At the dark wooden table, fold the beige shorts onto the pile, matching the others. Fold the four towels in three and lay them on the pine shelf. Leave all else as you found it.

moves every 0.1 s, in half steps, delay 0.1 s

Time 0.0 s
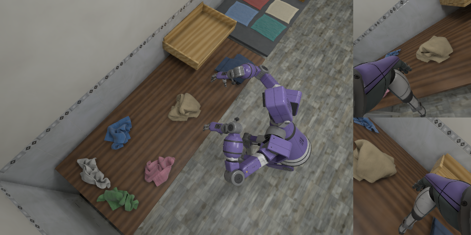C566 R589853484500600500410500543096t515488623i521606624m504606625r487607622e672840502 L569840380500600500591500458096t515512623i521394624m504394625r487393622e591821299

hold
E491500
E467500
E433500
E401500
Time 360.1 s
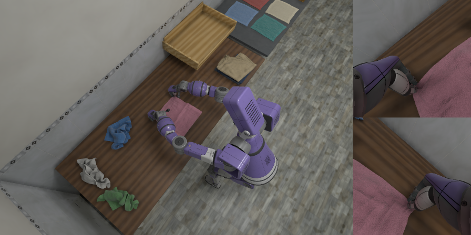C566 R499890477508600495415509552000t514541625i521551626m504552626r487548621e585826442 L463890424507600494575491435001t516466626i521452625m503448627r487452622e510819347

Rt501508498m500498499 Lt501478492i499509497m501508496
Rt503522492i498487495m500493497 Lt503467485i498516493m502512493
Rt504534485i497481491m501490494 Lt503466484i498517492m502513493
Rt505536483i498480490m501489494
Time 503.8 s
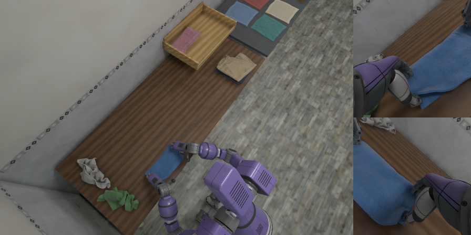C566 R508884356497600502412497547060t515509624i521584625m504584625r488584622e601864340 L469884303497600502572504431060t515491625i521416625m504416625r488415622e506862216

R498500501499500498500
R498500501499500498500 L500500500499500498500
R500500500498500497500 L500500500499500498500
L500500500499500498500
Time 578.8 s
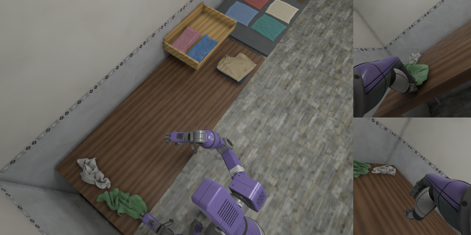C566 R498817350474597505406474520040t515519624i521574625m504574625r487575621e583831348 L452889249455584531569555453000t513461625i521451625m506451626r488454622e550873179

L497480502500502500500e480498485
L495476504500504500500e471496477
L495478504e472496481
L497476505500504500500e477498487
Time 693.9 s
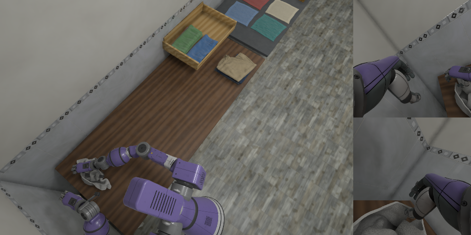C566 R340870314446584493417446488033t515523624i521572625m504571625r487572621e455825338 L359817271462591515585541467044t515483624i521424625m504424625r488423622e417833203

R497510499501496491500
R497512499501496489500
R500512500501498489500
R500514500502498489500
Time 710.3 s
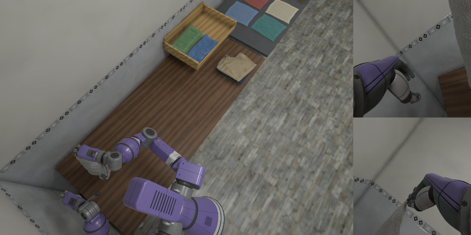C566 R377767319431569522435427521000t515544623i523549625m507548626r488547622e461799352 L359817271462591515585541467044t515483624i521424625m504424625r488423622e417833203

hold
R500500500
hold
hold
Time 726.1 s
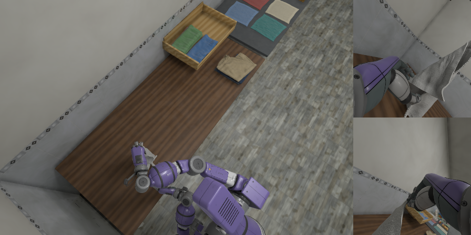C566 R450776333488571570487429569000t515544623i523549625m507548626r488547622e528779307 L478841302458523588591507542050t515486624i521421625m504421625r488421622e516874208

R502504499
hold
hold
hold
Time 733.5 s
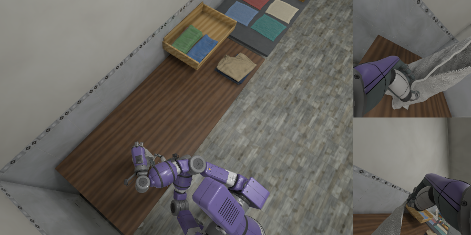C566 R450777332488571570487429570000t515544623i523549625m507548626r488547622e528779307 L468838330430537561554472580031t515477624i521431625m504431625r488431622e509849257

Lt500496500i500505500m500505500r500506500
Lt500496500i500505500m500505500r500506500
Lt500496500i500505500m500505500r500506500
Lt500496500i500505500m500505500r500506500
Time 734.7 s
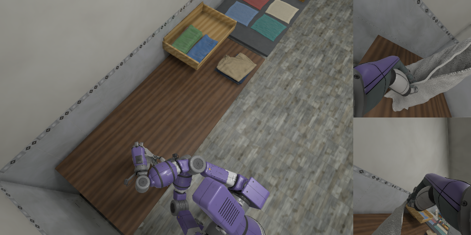C566 R450777332488571570487429570000t515544623i523549625m507548626r488547622e528779307 L468838330430538561553472580002t515465626i522448626m504447626r488452622e509849257

Lt501489497i499507498m500504498
Lt502477491i498514494m501508495r500501500
Lt504466485i497521491m501511494
Lt504464483i496522490m501512494
Le492496499
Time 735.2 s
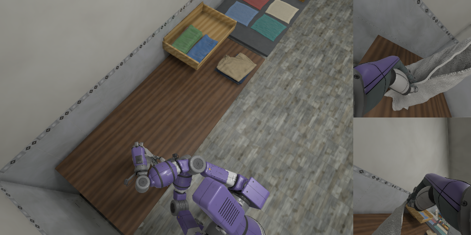C566 R450777332488571570487429570000t515544623i523549625m507548626r488547622e528779307 L468838330430538561553472580000t515463625i522449626m504448626r488453622e509849257

L498500501
Lt503465483e487494500
hold
L501500502e487492500
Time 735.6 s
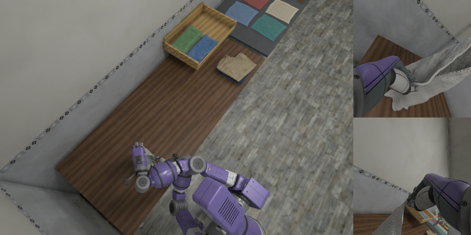C566 R450777332488571570487429570000t515544623i523549625m507548626r488547622e528779307 L468838330430538561553472580000t516462625i523449626m502452625r488453622e508848257

Le489492499
hold
L498500501
hold
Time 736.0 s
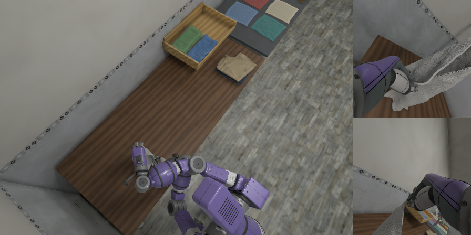C566 R450777332488571570487429570000t515544623i523549625m507548626r488547622e528779307 L468838330430537561553472580000t516462625i523449626m502452625r488453622e506847257

hold
hold
hold
L500502500
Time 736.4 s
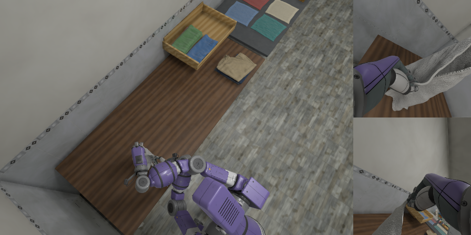C566 R450777332488571570487429570000t515544623i523549625m507548626r488547622e528779307 L468838330430538561553472580000t516462625i523449626m502452625r488453622e506847257

hold
hold
hold
hold
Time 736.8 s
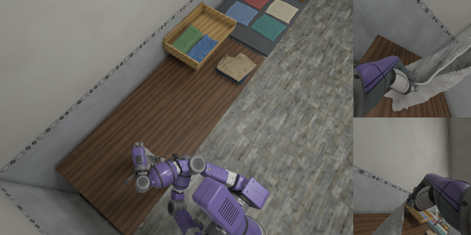C566 R450777332488571570487429570000t515544623i523549625m507548626r488547622e528779307 L468838330430538561554472580000t516462625i523449626m502452625r488453622e506847257

R504498505500494500500 L491494492492508506500e473498485
R509498511500488500500e520494542 L485488484483518514500e451496470
R510498513500486500500e525490549 L481486482481520518500e446494463
R511498511500486500500e526490543 L481486482482520516500e460502462
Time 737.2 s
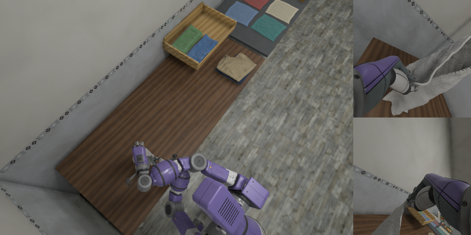C566 R451776334484570569483429568000t515544623i523549625m507548626r488547622e532778314 L466837328433538563562482577000t516462625i523449626m502452625r488453622e498846252

R511498511500484500500 L481488479480520516500e473512463
R511498511500484500500 L481486479480520516500
R510498513500486500500 L482486481481520518500
R509498511500486500500 L481486479482520516500
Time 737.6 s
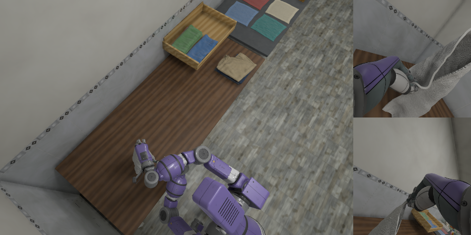C566 R453776336475570567475429566000t515544623i523549625m507548626r488547622e537777323 L462834324438539568574501567000t516461625i523449626m502452625r488453622e491847243

R510500510500484500500 L480488480482518516500
R511498511500484500500 L481486482482518516500
R511498514500486500500 L482486481480520516500
R510498513501486502500 L481484482480520516500
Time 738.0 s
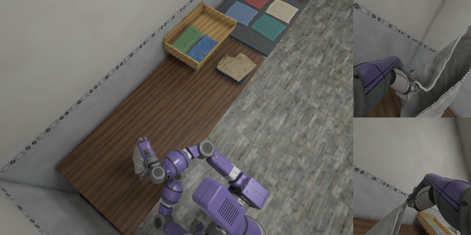C566 R455776339468570564468429562000t515544624i523549625m507548626r488547622e543778331 L458831320443542571582520554000t516461625i523449626m502452625r488453622e483846234

R510498515501484502500 L476474483482520516500e460474455
R509496518500482500500 L476464486482520516500e460466458
R510498520499482498500 L473460485481520518500e464464457
R512498521500482500500 L472460487481520518500e466464456
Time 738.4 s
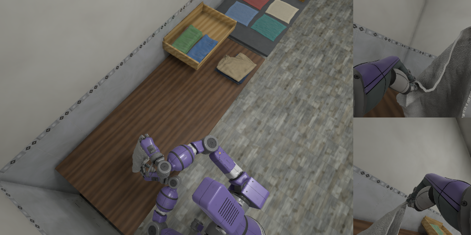C566 R457775342461570560462428558000t515544624i523549625m507548626r488547622e548780336 L454826317448545572585535540000t516461625i523449626m502452625r488453622e476841226

R510496520498482501500 L473460488481520515500
R512496521500480500500 L472460487481520515500
R510496520500480500500 L473458485482520516500
R512498521500482500500 L472458487481520518500
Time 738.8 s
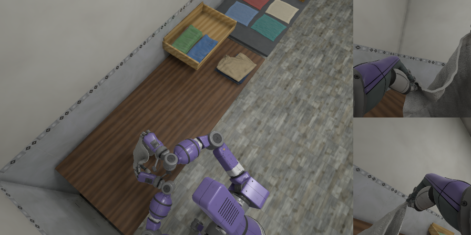C566 R459774346453570554454428552000t515544624i523549625m507548625r488547622e556782343 L448817314453550573584550520000t516461625i523449626m502452625r488453622e470833217

R510496520500482500500 L475460487481520515500
R509498521500482500500 L475460487481520515500m503509495e480454455
R510496523498482501500 L475460487482520516500e483452455
R512496521498482501500 L473460488482518516500e487456457
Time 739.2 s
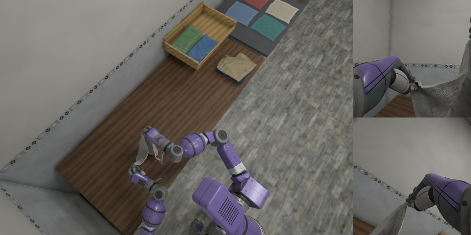C566 R461774350446570547447428545000t515544624i523549625m507548625r488547622e564784348 L442808311458555572579562499000t516460625i523449626m503451625r488453622e465824207

R508498519500482500500 L476458496482518516500
R504498518500484500500 L478458504484518515500
R501496517500484500500 L478458507484518512500
R504496518500484500500 L478458507483516514500
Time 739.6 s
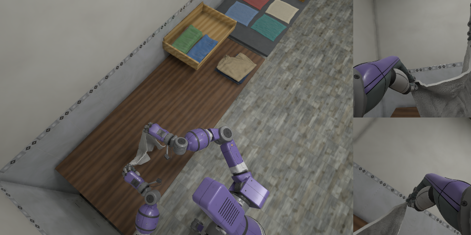C566 R462773354440570539442428538000t515544624i523549625m507548625r488547622e571786352 L437799310460559570569569480000t517461625i523449626m506451626r488453622e462815201

R504496518500484500500 L481458508484516515500
R504496518499484498500 L480458510484518515500
R502498516499486498500 L479460509484518512500
R502496519500486500500 L478458507484516512500
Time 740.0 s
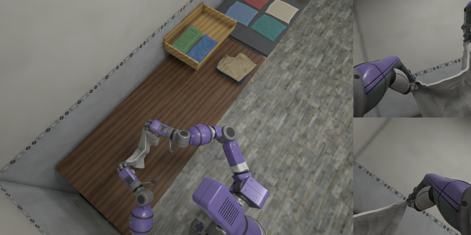C566 R463772358436570531437429531000t515544624i523549625m507547625r488547622e575787354 L433790312463564567558573463000t517461625i523449626m506451626r488453622e461806200

R501498517500484500500 L481458508484516515500e500450503
R504496518500484500500 L482460509484518515500
R504498518500484500500 L481458508484518515500
R501498514500486500500 L482462509484516512500
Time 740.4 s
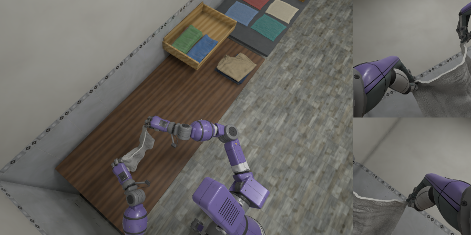C566 R463772362433571523433429523000t515544623i523549625m507547625r488547622e579787355 L427780314464569563542572445000t517461625i523449626m506451626r488453622e461794201

R500496510500492500500 L488474504491510507500
R501498504
hold
hold
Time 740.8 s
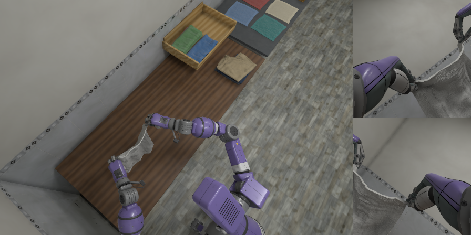C566 R463771363432571519432429519000t515544623i523549625m507547625r488547622e580787355 L425776315465571561535570438000t517460625i523449626m506451626r488453622e462790202

hold
hold
hold
hold
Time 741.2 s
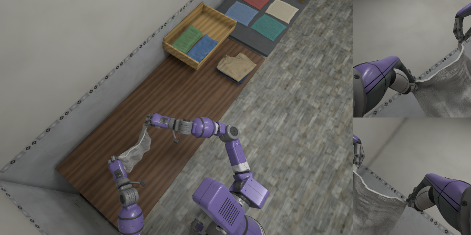C566 R463771363432571519432429519000t515544623i523549625m507547625r488547622e580787355 L425776314465571561535570438000t517460625i523449626m506451626r488453622e462790202

hold
hold
hold
hold
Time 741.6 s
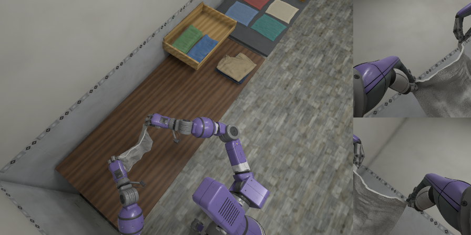C566 R463771363432571519432429519000t515544623i523549625m507547625r488547622e580787355 L425776314465571561535570438000t517460625i523449626m506451626r488453622e461790202

hold
hold
hold
hold
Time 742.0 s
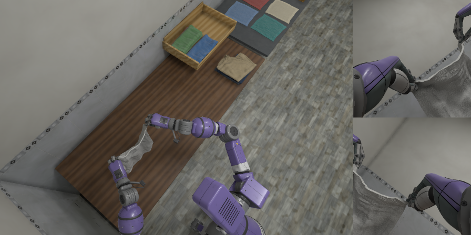C566 R463771363432571519432429519000t515544623i523549625m507547625r488547622e580787355 L425776314465571561535570438000t517460625i523449626m506451626r488453622e461790202

hold
hold
hold
hold
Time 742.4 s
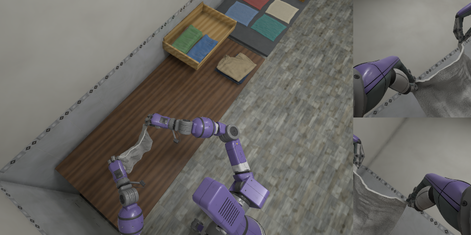C566 R463771363432571519432429519000t515544623i523549625m507547625r488547622e580787355 L425776314465571561535570438000t517460625i523449626m506451626r488453622e461790202

hold
hold
hold
hold
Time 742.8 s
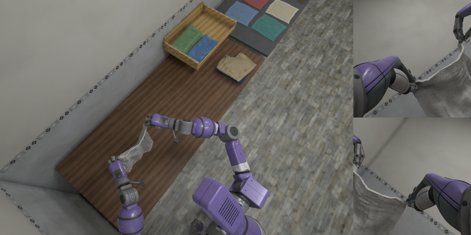C566 R463771363432571519432429519000t515544623i523549625m507547625r488547622e580787355 L425776314465571561535570438000t517460625i523449626m506451626r488453622e461790202

hold
hold
hold
hold
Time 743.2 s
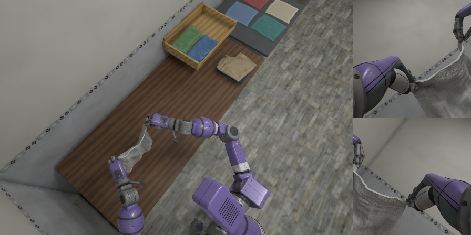C566 R463771363432571519432429519000t515544623i523549625m507547625r488547622e580787355 L425776314465571561535570438000t517460625i523449626m506451626r488453622e461790202

hold
hold
hold
hold
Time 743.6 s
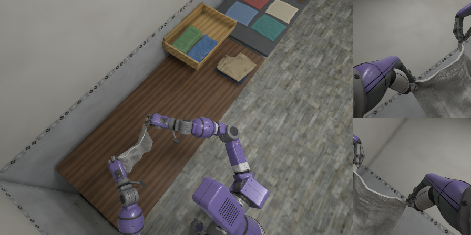C566 R463771363432571519432429519000t515544623i523549625m507547625r488547622e580787355 L425776314465571561535570438000t517460625i523449626m506451626r488453622e461790202

hold
hold
R492500509 L492500509501500502500
R484500518501500504500 L482500516504500502500
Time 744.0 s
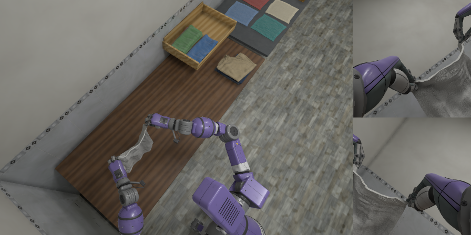C566 R463771363432571519432429519000t515544623i523549625m507547625r488547622e580787355 L425776314465571561535570438000t517460625i523449626m506451626r488453622e461790202

R482502522502500506500 L479502519505500503500
R480502520502500506500 L478502517505500503500
R482500519501500504500 L478500517505500503500
R482500522501500504500 L478500517505500503500
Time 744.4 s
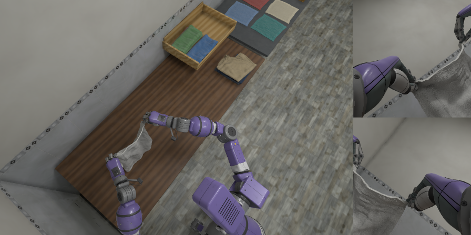C566 R459771368429568520435427519000t515544624i523549625m507547625r488547622e576788354 L420776319463568564534573441000t517461625i523449626m506451626r488453622e461792207

R482500522502500506500 L480502516504500502500
R480500520502500506500 L479502519504500502500
R482500522502500506500 L479502519505500503500
R482500522502500506500 L479500519505500503500
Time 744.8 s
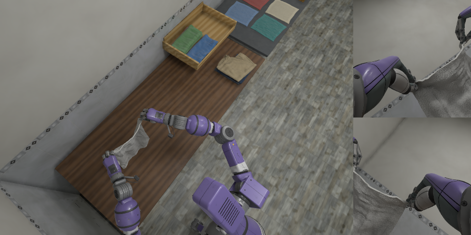C566 R454771373427565521438424518000t515544624i523549625m507547625r488547622e572789353 L416777323462565566532576444000t517461625i523449626m506451626r488453622e462793212

R483500521501500504500 L480500516505500503500
R482500519501500504500 L480500516505500503500
R480500520502500506500 L479502519504500502500
R482502522502500506500 L479500519504498502500e504492522
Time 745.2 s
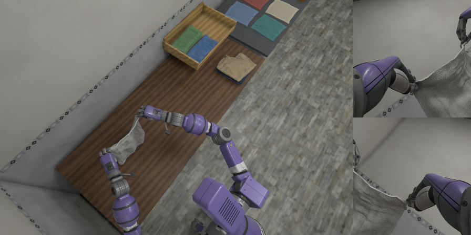C566 R451771377425563521440422517000t515544624i523549625m507547625r488547622e569789352 L412777326461562568531578446000t517461625i523449626m506451626r488453622e462793215

R483502521501500504500 L481500518505498503500
R483500521501500504500 L480500516505500503500
R489498511501500504500 L487502510
R495502504
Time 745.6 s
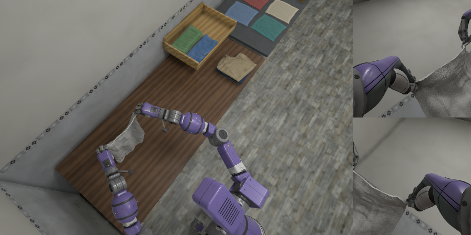C566 R447771382423560522443420516000t515544624i523549625m507547625r488547622e565790350 L407777330459559570529581449000t517461625i523449626m506451626r488453622e463792220

L500502500
R502502499 L502502499
R508508494e516498508 L506508495499500498500
R514514489499500498500 L513514490
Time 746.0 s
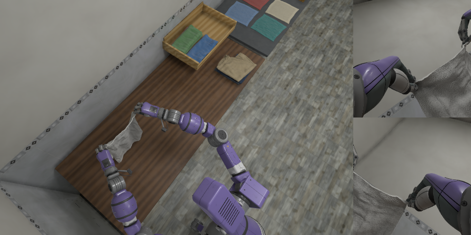C566 R446772382422559522443419516000t515544624i523549625m507547625r488547622e564790349 L407777331459559570529581449000t517461625i523449626m506451626r488453622e463792221

R519514485 L516516488497500500500
R517514486499500498500 L516514488
R516516488499500496500 L516514488499500498500
R517518486 L516518488
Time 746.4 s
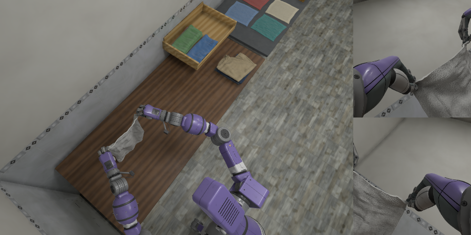C566 R450775379423560522443420517000t515544624i523549625m507547625r488547622e569792352 L410780328460560569530580448000t517461625i523449626m506451626r488453622e462795217

R517516486499498498500 L516516488499502498500
R517516486499498498500 L516518488496502498500
R519518485499500496500 L516516488496500498500
R519522482498500494500 L519522488496500498500
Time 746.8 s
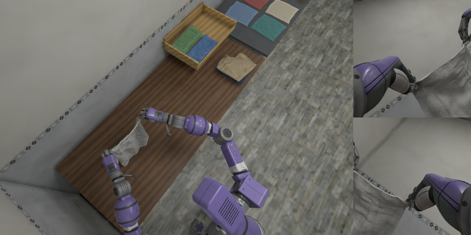C566 R453779376424561521441421517000t515544624i523549625m507547625r488547622e574795354 L413784325461562568531579447000t517461625i523449626m506451626r488453622e461799213

R520524484498500494500 L517524486495500497500
R519524485498500494500 L517522486495500497500
R519524485498500494500 L517524486493500498500
R519526482498498494500 L519526485493500498500
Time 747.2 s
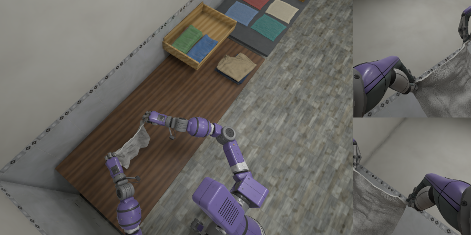C566 R458784373427565521438424518000t515544624i523549625m507547625r488547622e578797355 L417789323462565566533576444000t517461625i523449626m506451626r488453622e461801209

R524530482499498493500 L522528483495500497500
R525532480499500493500 L524530482493500495500
R517520486 L517520489
R506506495499500498500 L505506496
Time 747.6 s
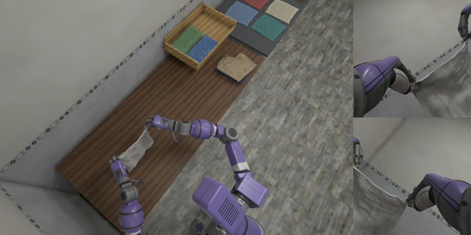C566 R463791368430569520434427519000t515544623i523549625m507547625r488547622e584801357 L422796318464569562535572440000t517461625i523449626m506451626r488453622e461805204

R500502500
hold
hold
hold
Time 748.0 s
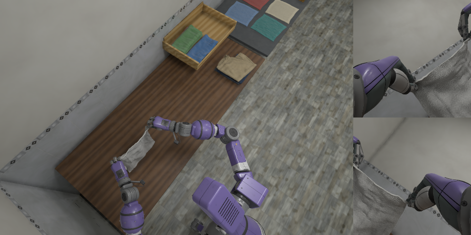C566 R464791368431569520433428519000t515544623i523549625m507547625r488547622e584801357 L422796318464569562535572440000t517461625i523449626m506451626r488453622e461804203

hold
hold
hold
R513516490499500496500 L513516490496500498500
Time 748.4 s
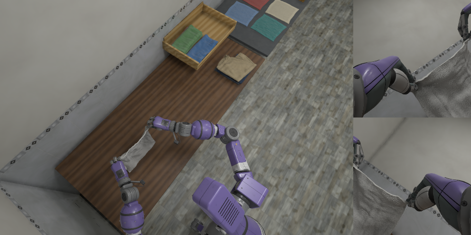C566 R464791368431569520433428519000t515544623i523549625m507547625r488547622e584801357 L422796318464569562535572440000t517461625i523449626m506451626r488453622e461804203

R525532480498500494500e526504505 L525532480495500497500e500504474
R530536477498500494500 L528536478495500497500e502508470
R530534477498500491500 L528534478492502496500
R528536478498500491500 L527536479492500496500
